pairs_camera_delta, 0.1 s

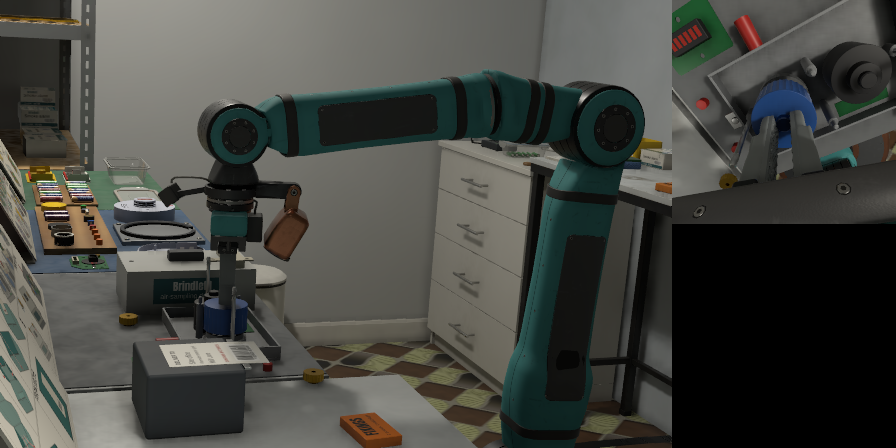R -151 96 1412, -6 98 20, -8 -21 98, 13. Base. Camera 465, 6 -98 -20

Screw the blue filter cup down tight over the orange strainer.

position x=+0 y=+6 z=+2 grip=-13 | base forward=+0 left=+0 turn_left=+0.0
